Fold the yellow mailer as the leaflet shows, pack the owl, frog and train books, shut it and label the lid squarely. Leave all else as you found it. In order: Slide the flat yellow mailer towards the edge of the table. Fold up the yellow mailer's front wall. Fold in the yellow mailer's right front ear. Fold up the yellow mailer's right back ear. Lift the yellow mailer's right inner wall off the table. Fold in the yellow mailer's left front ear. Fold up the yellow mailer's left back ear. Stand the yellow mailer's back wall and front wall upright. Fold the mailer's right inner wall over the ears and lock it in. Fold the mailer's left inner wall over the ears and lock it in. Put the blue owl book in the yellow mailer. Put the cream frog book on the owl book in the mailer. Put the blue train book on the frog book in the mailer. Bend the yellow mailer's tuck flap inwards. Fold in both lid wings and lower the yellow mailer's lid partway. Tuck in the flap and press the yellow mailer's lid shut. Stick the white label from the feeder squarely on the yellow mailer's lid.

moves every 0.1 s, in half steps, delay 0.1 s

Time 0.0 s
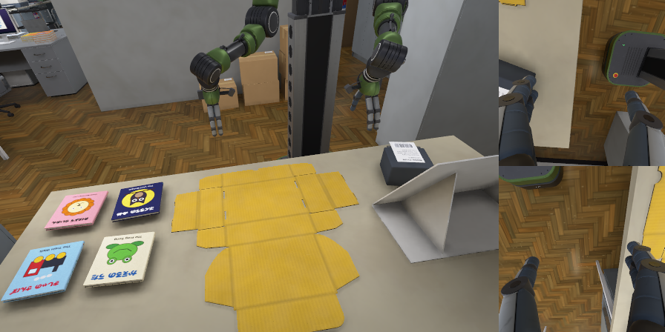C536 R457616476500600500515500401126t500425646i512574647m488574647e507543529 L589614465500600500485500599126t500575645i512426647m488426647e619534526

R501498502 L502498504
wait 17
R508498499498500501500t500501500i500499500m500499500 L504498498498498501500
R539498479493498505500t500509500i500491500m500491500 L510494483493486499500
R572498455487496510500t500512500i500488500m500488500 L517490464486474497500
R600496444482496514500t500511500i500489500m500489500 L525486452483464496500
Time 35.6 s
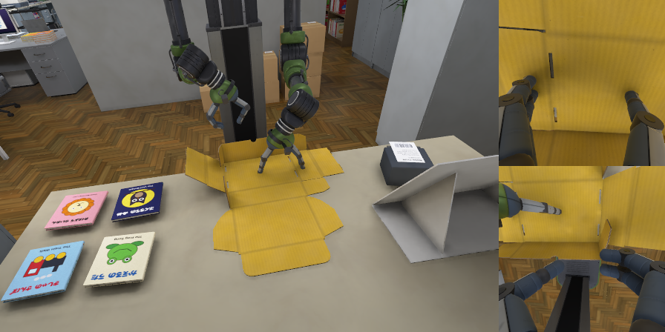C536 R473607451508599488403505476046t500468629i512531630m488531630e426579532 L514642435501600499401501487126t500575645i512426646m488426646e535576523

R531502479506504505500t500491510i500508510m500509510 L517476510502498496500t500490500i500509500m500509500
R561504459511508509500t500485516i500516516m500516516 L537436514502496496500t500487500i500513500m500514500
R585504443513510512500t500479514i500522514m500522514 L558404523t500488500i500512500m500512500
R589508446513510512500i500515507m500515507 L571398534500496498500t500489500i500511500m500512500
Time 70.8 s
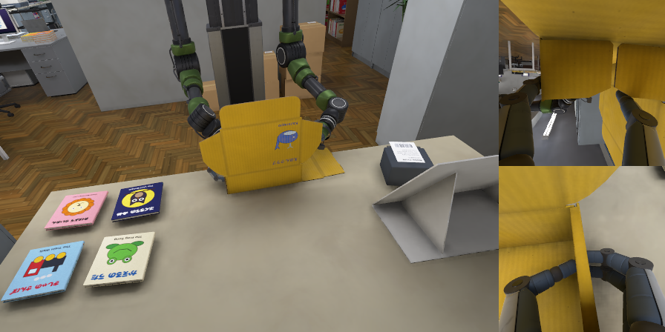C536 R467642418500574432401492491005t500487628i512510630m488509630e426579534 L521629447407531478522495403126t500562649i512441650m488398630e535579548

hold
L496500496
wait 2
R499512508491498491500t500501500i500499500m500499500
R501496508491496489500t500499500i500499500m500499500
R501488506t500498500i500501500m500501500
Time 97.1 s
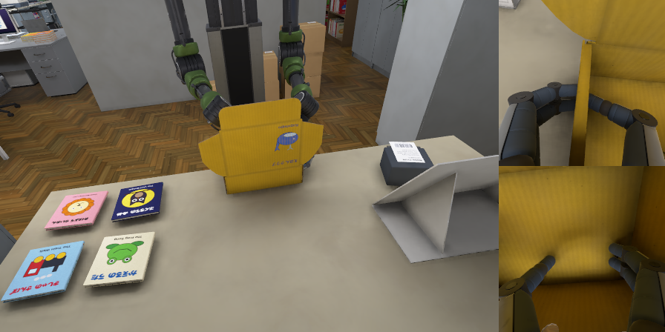C536 R485642438499600499401499485079t500451645i512547647m488548646e434576514 L528642426513574434401502483006t500511627i512488630m488488630e535578549

L499536506
Rt500503501i500501500 Lt500499500i500502499m500502499
hold
hold
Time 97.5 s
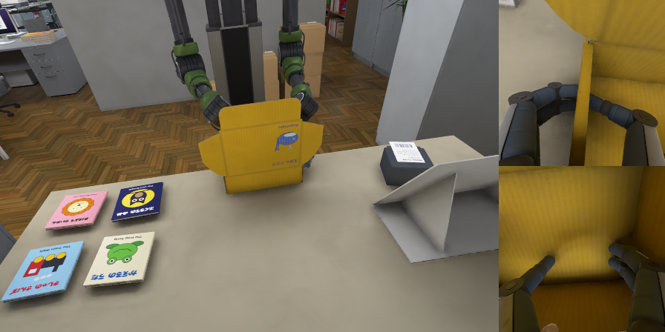C536 R485642438499600499401499485079t500450645i512547647m488547647e434576514 L528642426513575435402502482006t500511627i512489630m488488630e535579549

R498510504 L498526504
R498498504 L498516504
R498476498t500504501 L498508498
R501452488m500499500 L499500490486504498500
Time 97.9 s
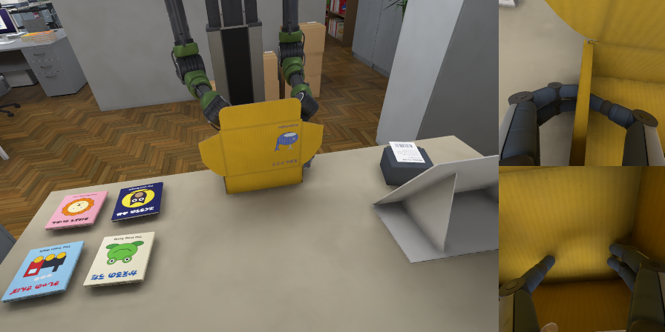C536 R484641438498600500401498485077t500452646i512548647m488545647e434576515 L528642426513575435402502482006t500512628i512489630m488489630e535579549

R506424468t500501499m500502499 L503498472
R507412453t500498499m500503499 L505498452
R509406441 L509500435t500497499i500502499
R509410437 L510502427
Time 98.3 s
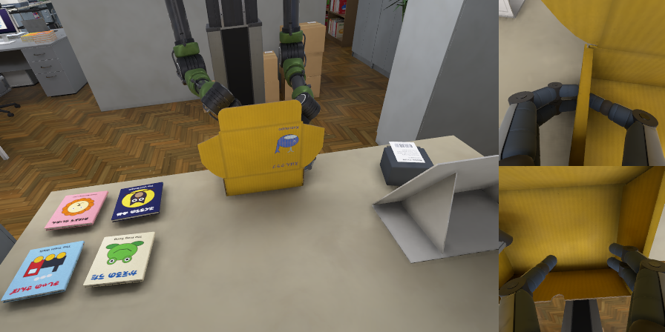C536 R486626431497600499401497485078t500452646i512548647m488547647e437574508 L529641419513572432401502484006t500512628i512489630m488489630e536579543

R508422447m500501500 L510502427
R505436460 L509502435
R502460478 L507502457
Lm500502499
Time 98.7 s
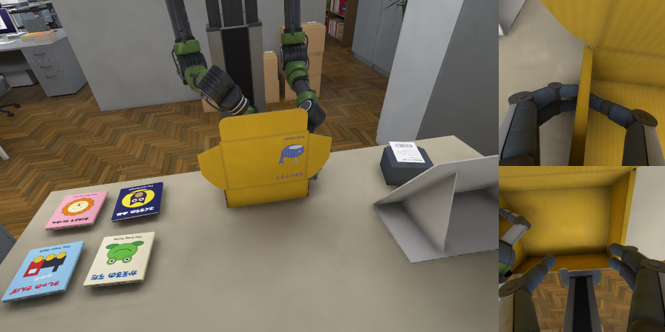C536 R487614422497600499401497485078t500452645i512548647m488547647e439571500 L530641407512572431401502484006t500512628i512489630m488488630e536577531

hold
hold
hold
hold
hold
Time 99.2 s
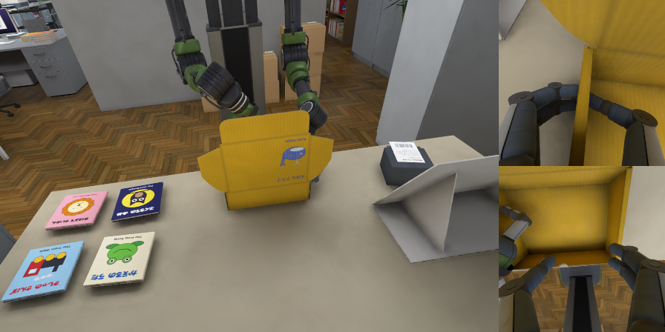C536 R487614422497600499401497485078t500452645i512548647m488547647e440571499 L531641406513572431401502484006t500512628i512489630m488488630e536577530

R500502502
hold
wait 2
R475500541494500497500 L500498502m500502500
R453498581488500497500 L500492502t500499500i500501500m500501500
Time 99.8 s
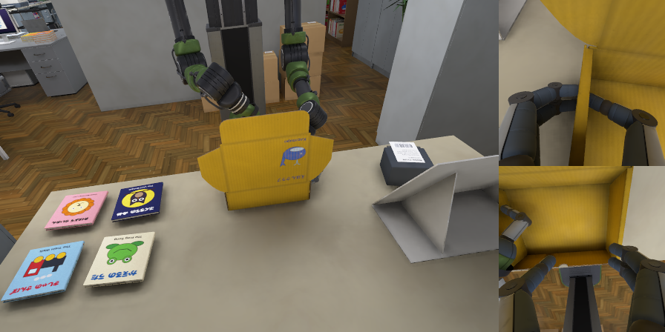C536 R487614422497600499401497485078t500452645i512548647m488547647e439572501 L531641406513572431401502484006t500512628i512489630m488488630e536577530

R435498611484500496500 L498490502t500501500i500499500m500499500
R432494617484500496500 L498488504t500502500i500498500m500498500
R432496617484502496500 L498488504t500504500i500496500m500496500
R433498615484502496500 L500482504500500500500t500505500i500495500m500495500
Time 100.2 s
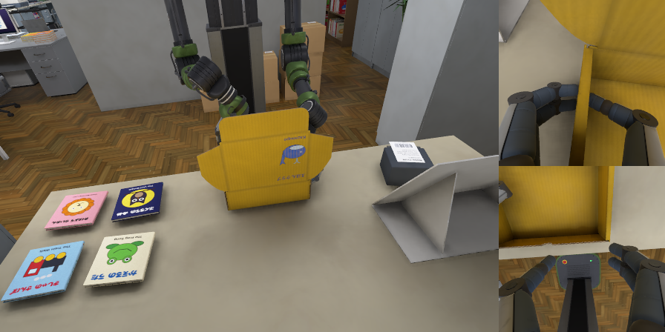C536 R476613441500599490401499485079t500452645i512548647m488547647e429578527 L531639406513571431401502484009t500514629i512487630m488487631e536577531

R433498613484502496500 L497456506510502503500t500512500i500488500m500488500
R437498608486500496500 L501426512519502506500t500519503i500481503m500481503
R457496574 L513410526525502507500t500525514i500475514m500475514
R480498538496500500500 L529416546527502507500t500519516i500479516m500484514
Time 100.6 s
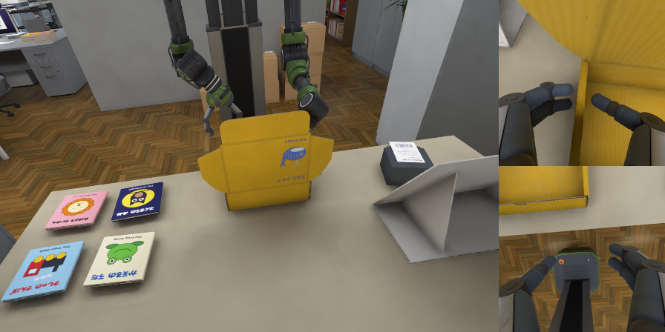C536 R464613461503598480401500487079t500452645i512548647m488547647e421577552 L530630407510576436401501485038t500528631i512473632m488473632e537577532

L549438568523502507500t500511511i500487511
L563458582519502506500t500505505i500495504m500495505
L574470589513502506500
L580472592507500505500t500502501
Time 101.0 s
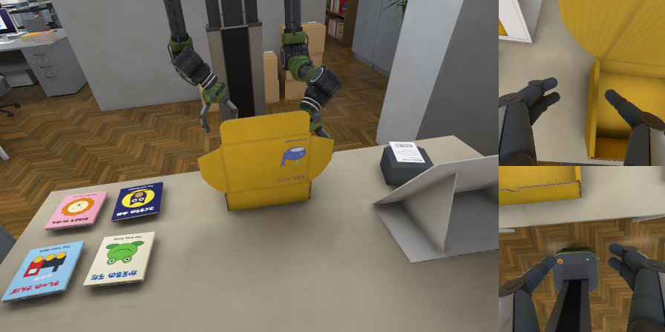C536 R463613463503598479401500487079t500452645i512548647m488547647e420577553 L538620417507584446401499486069t500544645i512456646m488459645e537578535

L587472586502496504500
L589472581496492502500
L594472575494490501500
L594474573492490499500
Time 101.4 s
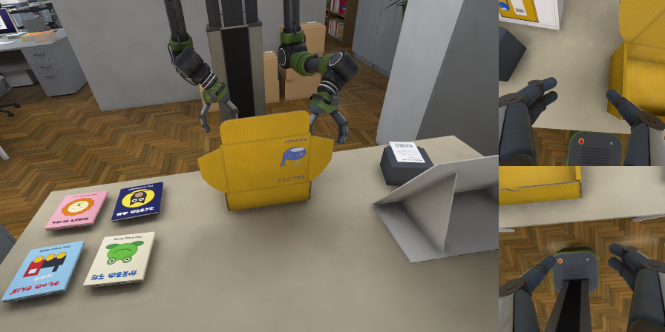C536 R463613463503598479401500487079t500452645i512548647m488547647e420577553 L555614435505585447401496484073t500546646i512455646m488456647e535579547

L594472573492490499500
L594472573490490499500
L594472575490490501500
L596472573490490501500
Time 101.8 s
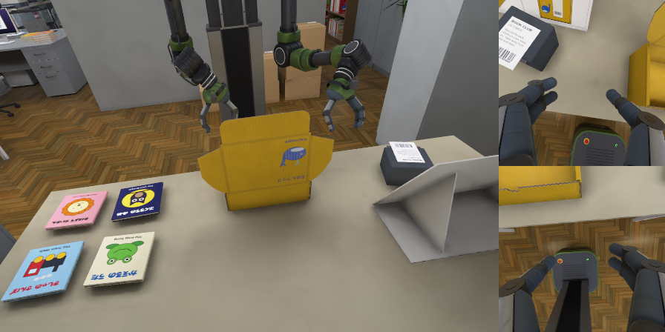C536 R463613463503598479401500487079t500452645i512548647m488547647e420577553 L572609447508581443403495478073t500546646i512455646m488456647e532579551

L596472573492490499500
L596472573492490499500
L594472573492490499500
L589472568492490499500
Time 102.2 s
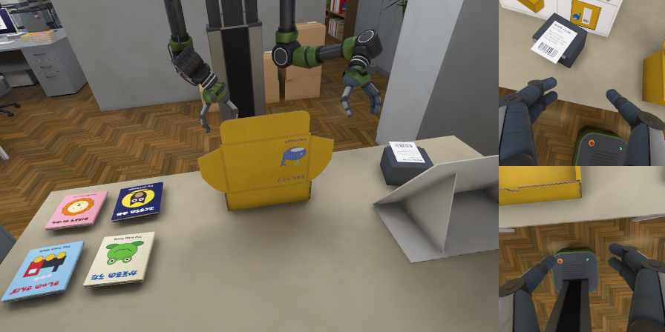C536 R463613463503598479401500487079t500452645i512548647m488547647e420577553 L587605459511579439404493474073t500546646i512455646m488456647e532579550

L561480547
L530490523498496500500
L507498507
hold
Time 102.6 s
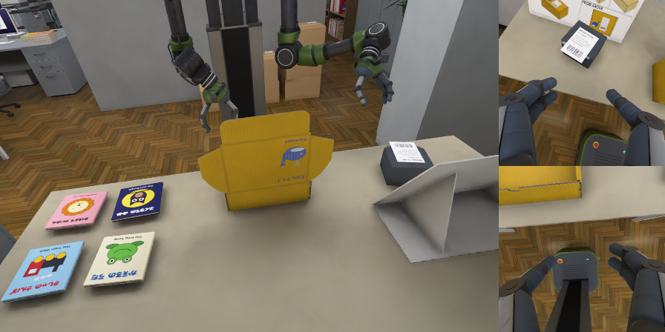C536 R463613463502598479401500487079t500452645i512548647m488547647e420577553 L599601468514576437405492470073t500546646i512455646m488456647e534579548

hold
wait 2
L498498504
L498496504
hold
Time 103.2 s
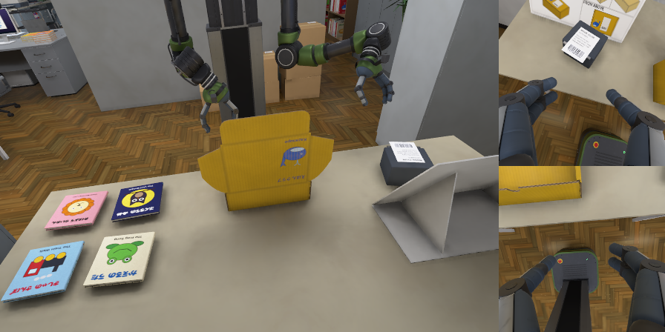C536 R463613463502598479401500487079t500452645i512548647m488547647e420577553 L600601468514576437405492470073t500546646i512455646m488456647e534579548

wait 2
Rt500499500m500501500
Rt500491500i500509500m500509500
Rt500472497i500527497m500527497
Rt500456488i500542489m500544488
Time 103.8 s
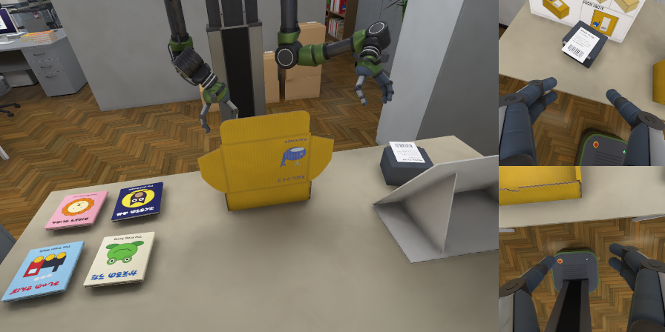C536 R463613463502598479401500487082t500450646i512549647m488549647e420577553 L599601468514576437405492470073t500546646i512455646m488456647e534579548

Rt500457483i500542484m500544483
Rt500471484i500529485
Rt500485489i500517489m500516490
hold
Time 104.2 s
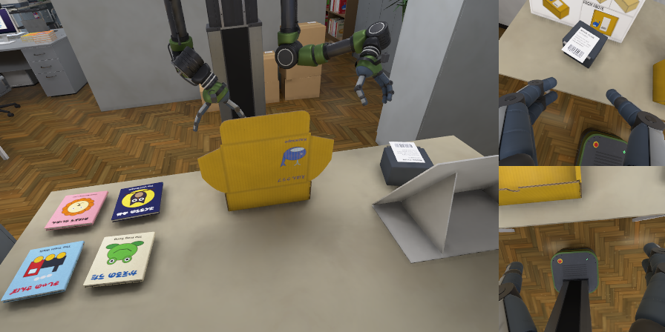C536 R463613463502598479401500487126t500401630i512596633m488598632e420577553 L599601468514576437405492470073t500546646i512455646m488456647e534579548

Ri500505497
Rt500497498
B505496500
B512487500
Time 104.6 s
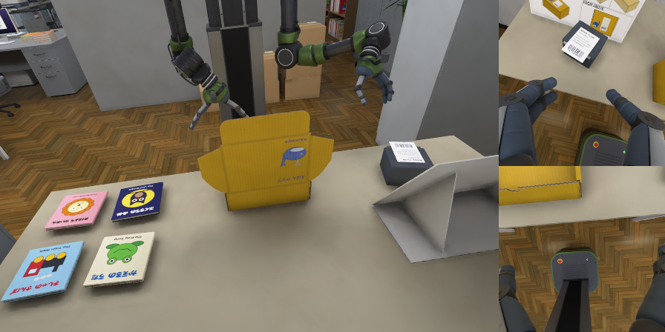C536 R463613463502598479401500487126t500398627i512603628m488602629e420577553 L599601468514576437405492470073t500546646i512455646m488456647e534579548

B521477501
B529469501
L491498493 B536462501
B540457501
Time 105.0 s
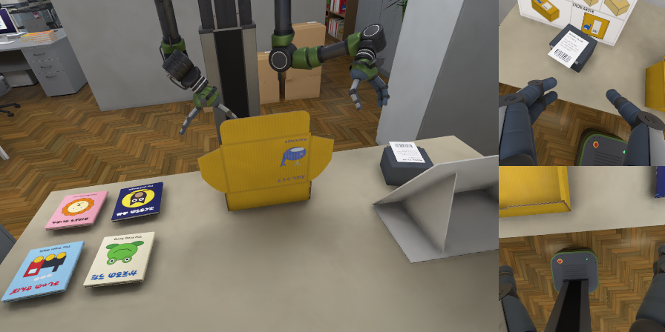C536 R454612452502598479401499486126t500397627i512603629m488602629e413577544 L590601458514576437405492469073t500546646i512455646m488456647e526579539

B542455501
B543454501
B542455501
B540458501
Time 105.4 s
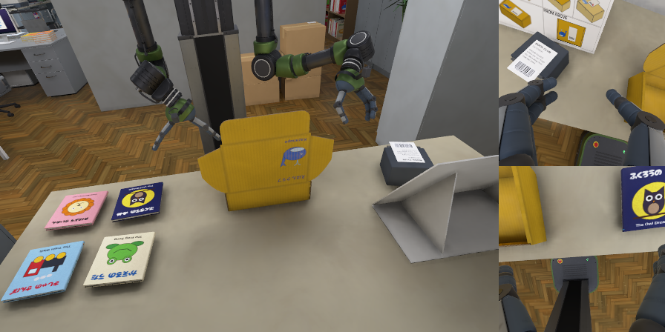C536 R434613428503598480401500486126t500397627i512603629m488602629e391577518 L571601434514576437405492469073t500546646i512455646m488456647e505579513

B535463501
B529469501
B521477501
B513486501
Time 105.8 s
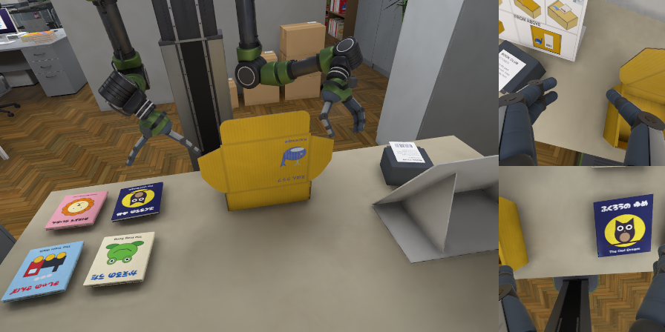C536 R422613414503598480401500486126t500397627i512603629m488602629e381577506 L559601420515577437405492469073t500546646i512455646m488456647e494579501

B505494500
hold
hold
hold
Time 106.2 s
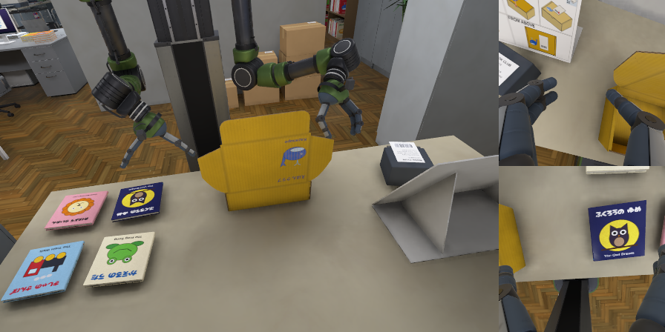C536 R421613413503598479401500486126t500397627i512603629m488602629e377577502 L557601419514576437405492469073t500546646i512455646m488456647e491579497

hold
hold
hold
hold
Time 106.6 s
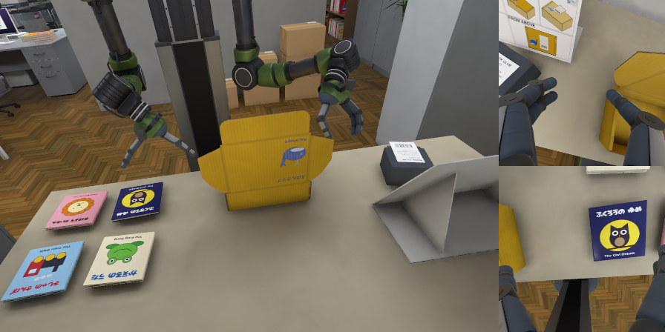C536 R420613412503598480401500486126t500397627i512603629m488602629e377577502 L557601418514576437405492469073t500546646i512455646m488456647e491579497

hold
R459508487500498500500t500506504i500494504m500494504
R419516472500496500500t500510507i500491506m500491506
R392526461t500505504i500496503m500496503
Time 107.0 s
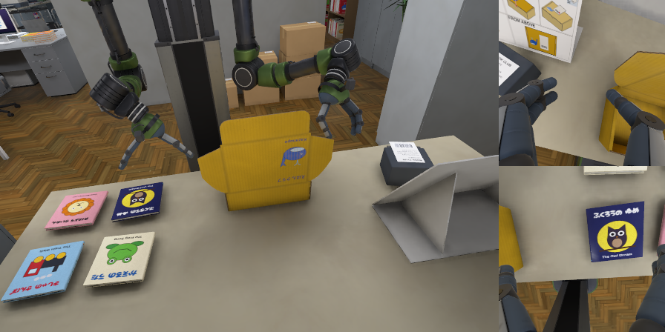C536 R414614410503598480401500485126t500402630i512598632m488598632e380577501 L557601419514576437405492469073t500546646i512455646m488456647e491579497

R394534463500496500500i500499501m500498501
R417554472t500503502i500496501m500496501
R446568483t500503501i500497501m500496501
R473554493t500502501i500497501m500496502
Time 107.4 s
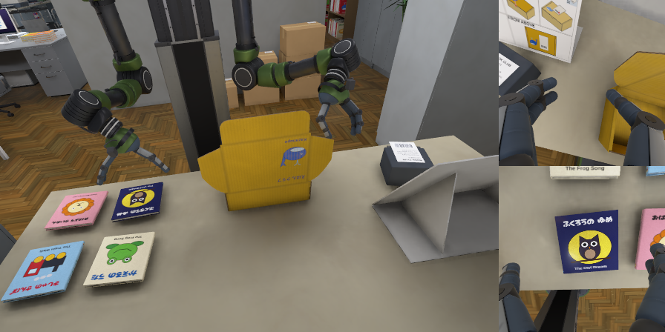C536 R400621404504598480401501483126t500405633i512594634m488594634e383577498 L557601418514576437405492469073t500546646i512455646m488456647e491579497

Rt500502501i500496502m500497502
Rt500505503i500495503m500495503
Rt500516509i500487507m500487507
Rt500504502i500498501m500499501
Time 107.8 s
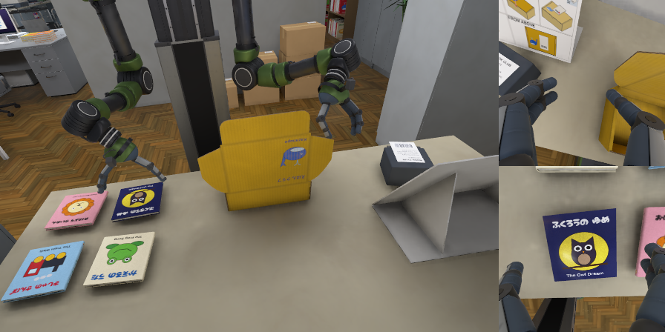C536 R398626403503598480401500483126t500411636i512588637m488587637e384578498 L557601419514576437405492469073t500546646i512455646m488456647e491579497

Rt500511506i500492504m500493504
Rt500493496i500505497m500506497
R498498502
hold
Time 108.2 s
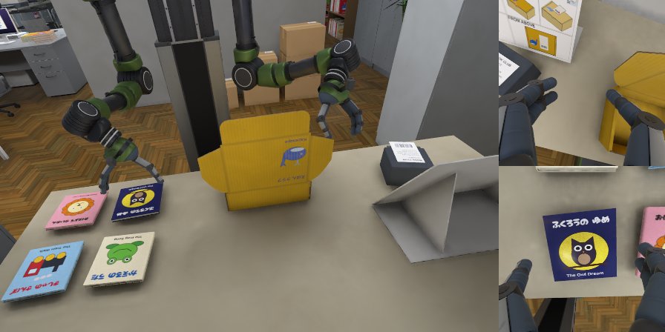C536 R398626403503598480401500483126t500415639i512585638m488585639e384578498 L557601419514576437405492469073t500546646i512455646m488456647e491579497

Ri500503499
hold
hold
R498532500
R498564500
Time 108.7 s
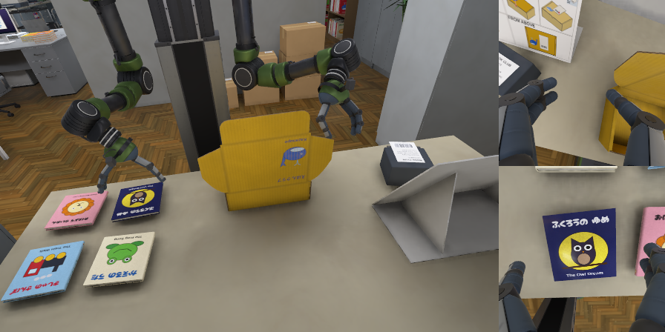C536 R397628403503598480401500483126t500409635i512590636m488589637e384578498 L557601419514576437405492469073t500546646i512455646m488456647e491579497

R498578500500498500500
R500564502
R500540502
hold
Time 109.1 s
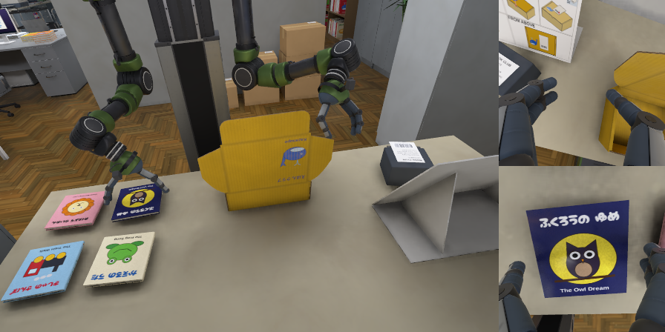C536 R397639403503598480402500482126t500409635i512590636m488589637e384578497 L557601418514576437405492469073t500546646i512455646m488456647e491579497

hold
hold
Rt500503503i500495504m500496503
Rt500511508i500487509m500488508
Rt500512508i500487509
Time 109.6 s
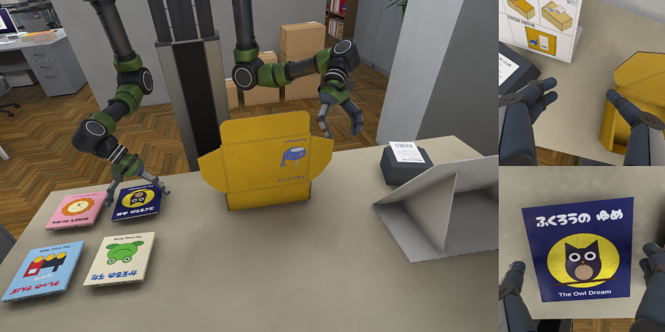C536 R397640403503598480402500482126t500412638i512586640m488586639e384578497 L557601419514576437405492469073t500546646i512455646m488456647e491579497

Rt500514507i500486507m500488507
Rt500514504i500485503m500488504
Rt500499500i500488502m500493502
Rt500505502i500494502m500497501
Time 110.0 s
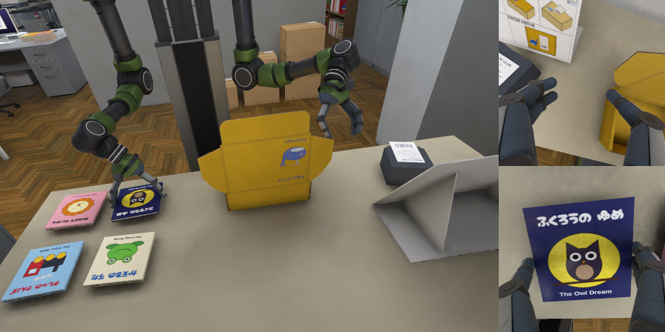C536 R397640403503598480402500482126t500420642i512575644m488576644e384578497 L557601419514576437405492469073t500546646i512455646m488456647e491579497

Rt500513506i500491505m500494503
Rt500522508i500490505m500492503
Ri500487505m500490504
Rt500520507i500483506m500487505
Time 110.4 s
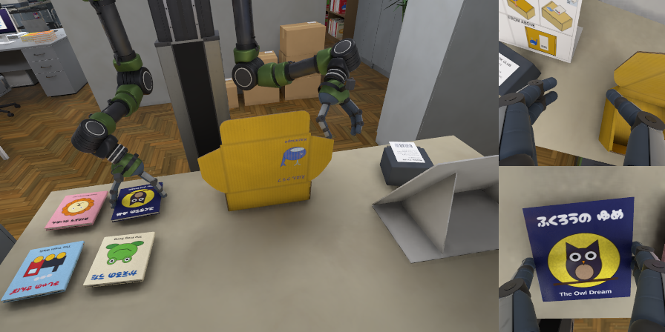C536 R398640403504598480402500482126t500422644i512576645m488577645e384578497 L557601419514576437405492469073t500546646i512455646m488456647e491579497

Ri500482506
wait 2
R498458502
R502418502
R517390506
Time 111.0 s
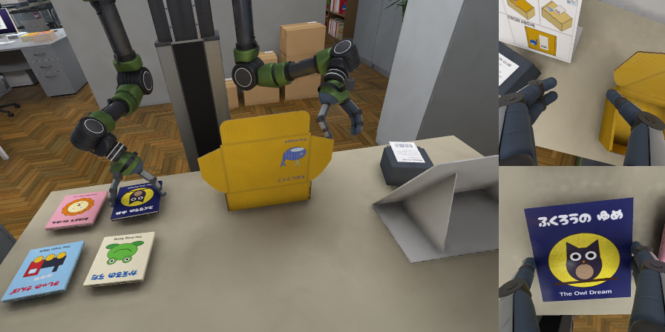C536 R397636403504598480402500482126t500422644i512576646m488577645e384578497 L557601418514576437405492469073t500546646i512455646m488456647e491579497

R538394515500502500500
R567420526
R591448533
R606470537500502498500
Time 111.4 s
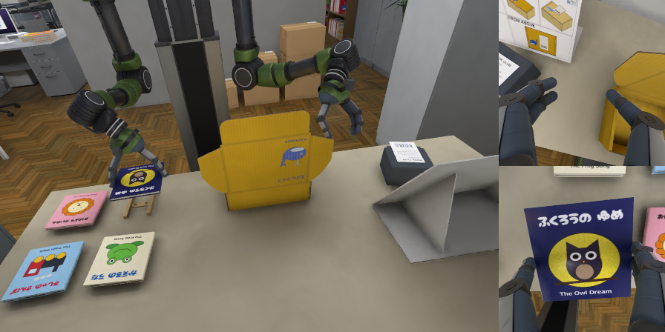C536 R408619407503598480401499483126t500422644i512576646m488577645e382577500 L557601419514576437405492469073t500546646i512455646m488456647e491579497

R612480540498504498500
R614486538
R615488534
R615488528498502498500
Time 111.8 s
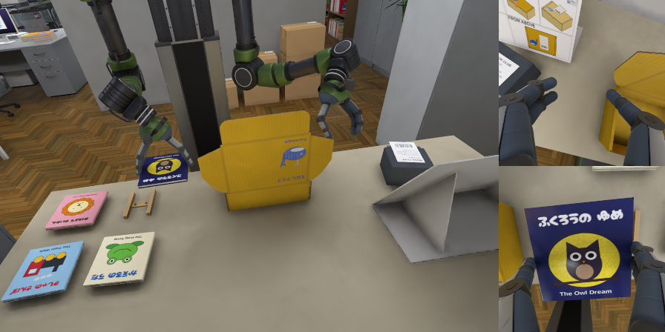C536 R429616413502598479401499485126t500422644i512576646m488577645e376577500 L557601419514576437405492469073t500546646i512455646m488456647e491579497

R618490525
R619494519498502498500
R622496511496502498500
R620498505
